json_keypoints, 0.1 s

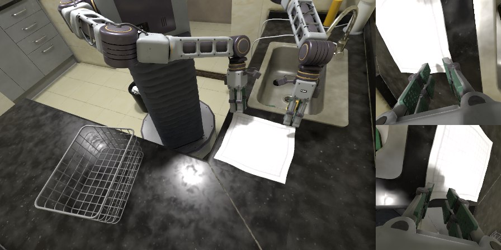R 487 219 809, 46 -16 -88, 57 -70 43, 31. L 633 359 813, 32 -31 -89, -63 63 -45, 29. Camera 950 -80 1408, -61 10 -78, 34 93 -14
{"right": {"points": [432.1, 237.9, 913.6, 472.5, 236.5, 797.8, 501.3, 200.7, 819.4]}, "left": {"points": [594.7, 396.4, 920.1, 617.6, 374.5, 801.7, 649.0, 343.4, 823.9]}}

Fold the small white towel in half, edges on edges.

{"right": {"points": [461.7, 216.9, 939.7, 487.2, 224.9, 819.1, 523.7, 183.2, 838.3]}, "left": {"points": [620.7, 369.9, 943.9, 630.4, 360.7, 821.1, 669.3, 322.0, 840.9]}}
